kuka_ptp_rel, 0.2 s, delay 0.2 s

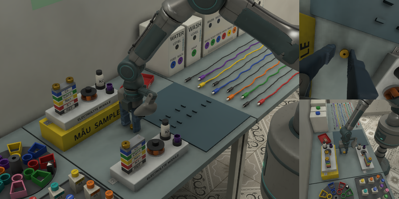R joints -3 54 91 0 36 -70, 630 28 12, -1 0 -100, -95 30 1, 38. Torso joints 264. Base. Camera 47 1115 943, 36 -75 -55, -91 -42 -2

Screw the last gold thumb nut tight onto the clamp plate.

PTP_REL {A1 0.03, A2 0.04, A3 -0.05, A4 0.07, A5 0.07, A6 -0.07}
GRIP(19.0)
